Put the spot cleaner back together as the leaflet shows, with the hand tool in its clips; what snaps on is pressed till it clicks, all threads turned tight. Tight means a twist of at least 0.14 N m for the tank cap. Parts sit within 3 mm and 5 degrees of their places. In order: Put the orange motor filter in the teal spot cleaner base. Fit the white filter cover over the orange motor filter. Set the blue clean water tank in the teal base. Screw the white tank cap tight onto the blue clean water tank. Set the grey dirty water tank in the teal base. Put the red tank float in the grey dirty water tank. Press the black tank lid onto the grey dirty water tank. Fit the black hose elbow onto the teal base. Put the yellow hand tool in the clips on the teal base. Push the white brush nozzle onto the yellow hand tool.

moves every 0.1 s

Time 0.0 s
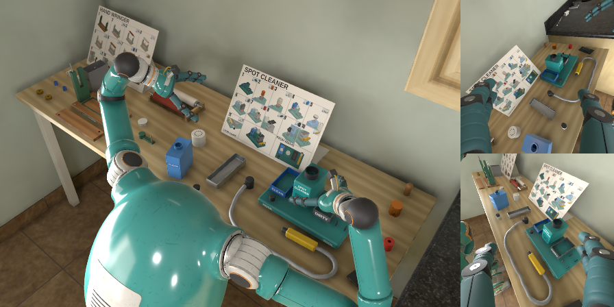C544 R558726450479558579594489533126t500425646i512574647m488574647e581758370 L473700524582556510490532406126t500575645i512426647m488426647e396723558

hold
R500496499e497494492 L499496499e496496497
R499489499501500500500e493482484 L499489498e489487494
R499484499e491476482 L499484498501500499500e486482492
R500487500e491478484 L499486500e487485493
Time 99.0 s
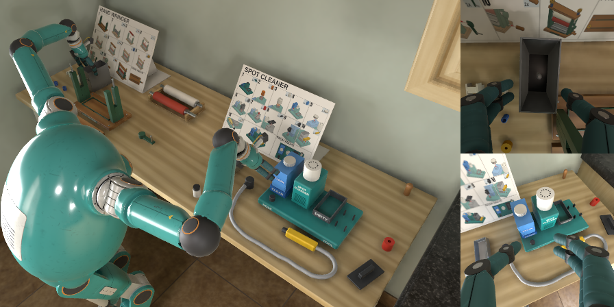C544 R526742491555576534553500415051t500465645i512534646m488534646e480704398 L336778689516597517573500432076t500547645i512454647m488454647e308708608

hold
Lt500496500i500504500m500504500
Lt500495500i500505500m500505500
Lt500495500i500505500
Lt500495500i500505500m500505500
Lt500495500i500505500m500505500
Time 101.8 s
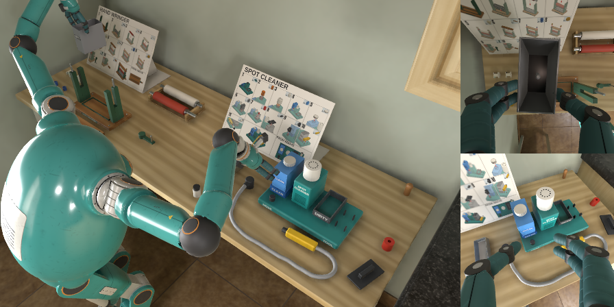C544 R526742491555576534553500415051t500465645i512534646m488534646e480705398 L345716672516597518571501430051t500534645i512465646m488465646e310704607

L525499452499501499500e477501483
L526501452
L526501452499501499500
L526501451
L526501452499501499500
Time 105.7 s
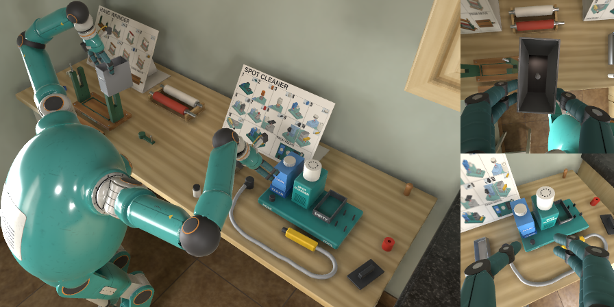C544 R526742492555576534553500415051t500465645i512534646m488534646e480704398 L386717593518597514568498427051t500534645i512465646m488465646e317701611

L533496433e560465509
L532498435e563464503
L528499446e556470497
L525500452499501499500e553474492
L525499452e553473485
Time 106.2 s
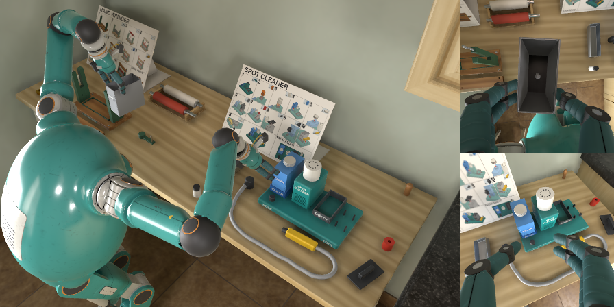C544 R526742491555576534553500415051t500465645i512534646m488534646e480704398 L401717564518597516567500426051t500534645i512465646m488465646e349684611

L526499451500501499500e552474480
L527500452500501499500e549476475
L528500453e551481472
L529500455499501499500
L534500459
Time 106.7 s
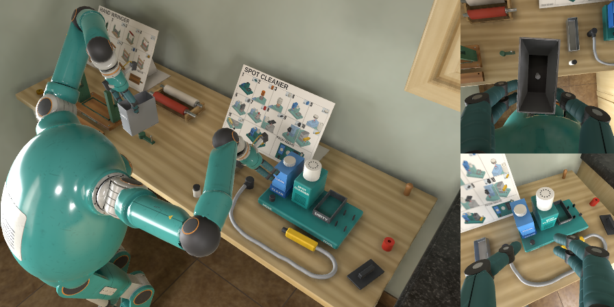C544 R526742491555576534553500415051t500465645i512534646m488534646e480704398 L415717538518597515566499425051t500534645i512465646m488465646e377672596

L539500463500501500500
L543500470500502500500
L547500476
L550499483e528503475
L552499489500501499500e525504476
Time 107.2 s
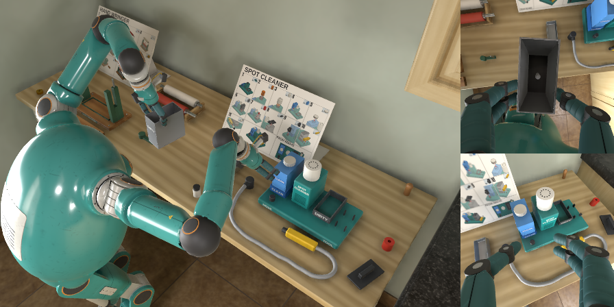C544 R526742491555576534553500415051t500465645i512534646m488534646e480704398 L443716521518597515565500424051t500534645i512465646m488465646e398671579

L553499492e524507477
L553501495500501499500e521506476
L553502500e519508478
L551504509500501499500e518512484
L541511524500502499500e512515501
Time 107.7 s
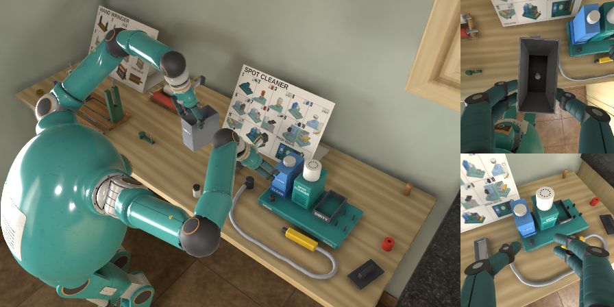C544 R526743491555576534553500415051t500465645i512534646m488534646e480704398 L471719521518597515564500423051t500534645i512465646m488465646e411676566

L529517537
L517522543
L508526539500501499500
L503527525
L500523511500501500500
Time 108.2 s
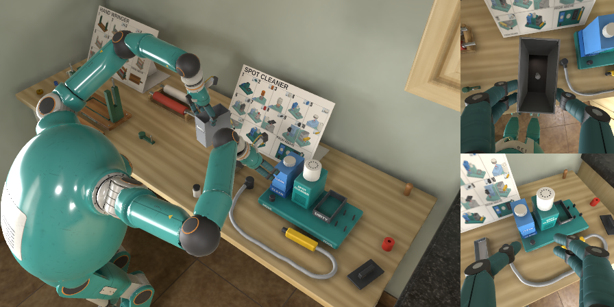C544 R526742492555576534553500415051t500465645i512534646m488534646e480704398 L478732538520597514562499422051t500534645i512465646m488465646e411684578

L500512503
hold
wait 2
B500499500
B500497501
B500495501
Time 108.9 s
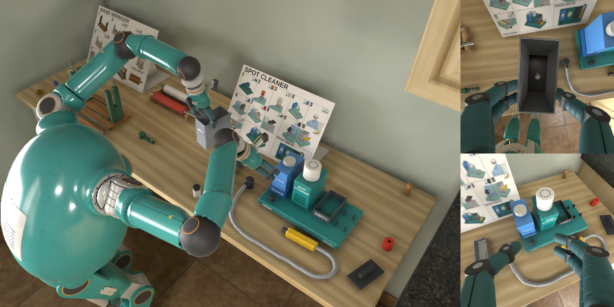C544 R526742491555576534553500415051t500465645i512534646m488534646e480704398 L479734539520597514562499422051t500534645i512465646m488465646e412686579

B500492502
B500489502
B499487503
B499485503
B500483504
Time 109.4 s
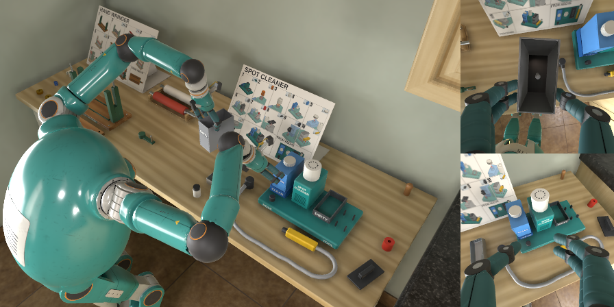C544 R530742488554576535554500416051t500465645i512534646m488534646e485704394 L482734534519597514563499422051t500534645i512465646m488465646e415686574

B500481504
B499478505
B499476505
B500474505
B500472506
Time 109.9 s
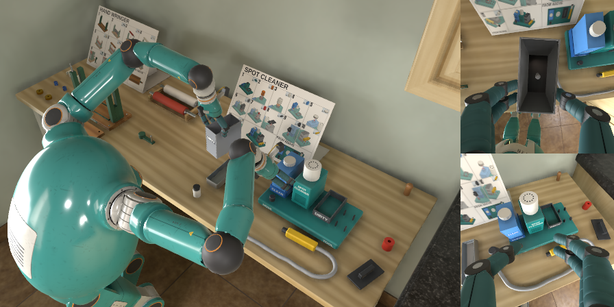C544 R537742480554576536556500417051t500465645i512534646m488534646e494704386 L488734526519597514564499423051t500534645i512465646m488465646e421686565

B499471507
B499469507
B499468507
B499466507
B499465507
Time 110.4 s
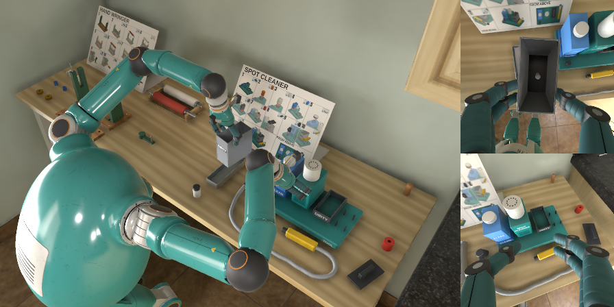C544 R548742471553576537558500419051t500465645i512534646m488534646e507704375 L498734516519597515566499425051t500534645i512465646m488465646e429686552

B500464508
B500463508
B499462508
B499462508
B499461509
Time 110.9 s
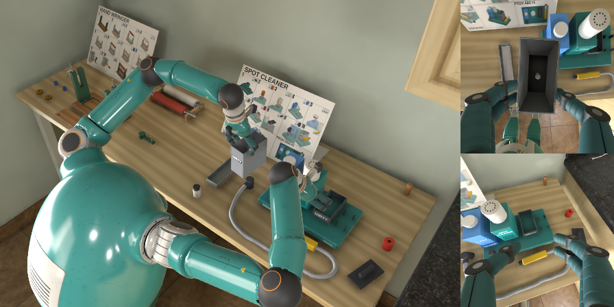C544 R561742460551576539560500420051t500465645i512534646m488534646e523704363 L510734503518597515569499427051t500534645i512465646m488465646e440686538

B499461509
B499461509
B500461508
B500461508
B499461508
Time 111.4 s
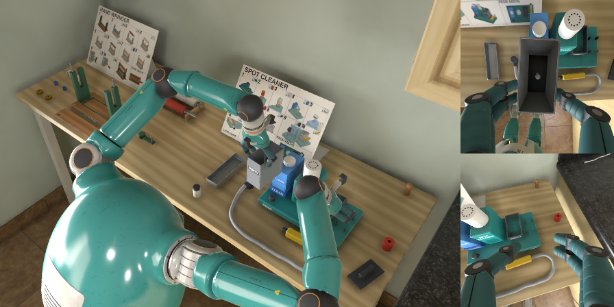C544 R576742449550576541563500422051t500465645i512534646m488534646e541704351 L523734491518597516571499429051t500534645i512465646m488465646e451686523

B499461509
B499462508
B499463508
B499465508
B499466508
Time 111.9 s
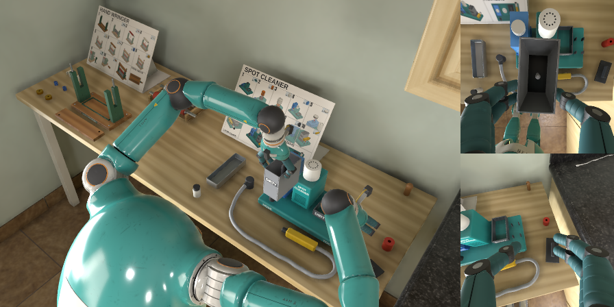C544 R589742439549576542566500425051t500465645i512534646m488534646e558704340 L535734479517597517573499432051t500534645i512465646m488465646e463686508

B499467507
B500467507
B500469507
B499471506
B499473505
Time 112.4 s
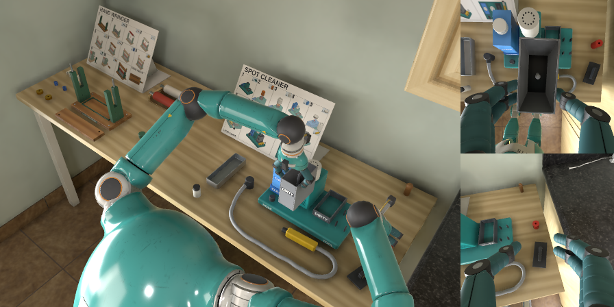C544 R600743431548576543567500426051t500465645i512534646m488534646e572704331 L545734470517597517575499434051t500534645i512465646m488465646e473686497

B499475505
B500477505
B500479505
B500481505
B499483504
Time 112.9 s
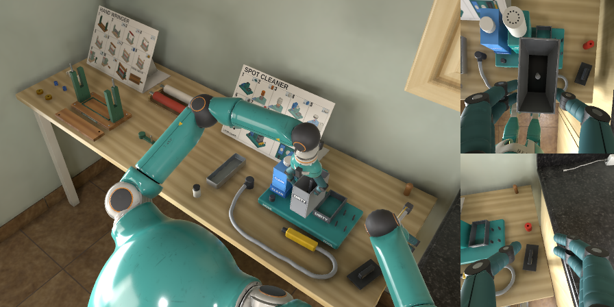C544 R610742425547576544569500428051t500465645i512534646m488534646e583704325 L554734462516597517576499435051t500534645i512465646m488465646e480686489

B499486503
B500488502
B500490502
B500493502
B500495501
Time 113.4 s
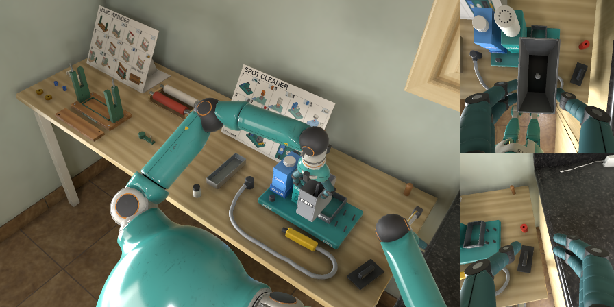C544 R614742422546576545570500428051t500465645i512534646m488534646e588704322 L558734459516597518577499436051t500534645i512465646m488465646e484686485

hold
hold
hold
L506508509
L514516518
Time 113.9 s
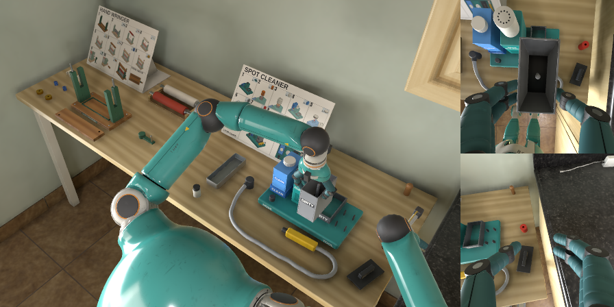C544 R614742422546576545570500428051t500465645i512534646m488534646e589704321 L559735460516597518577499436051t500534645i512465646m488465646e485687485

L520523525
L523526529
L524529531
L524529531
L524528530
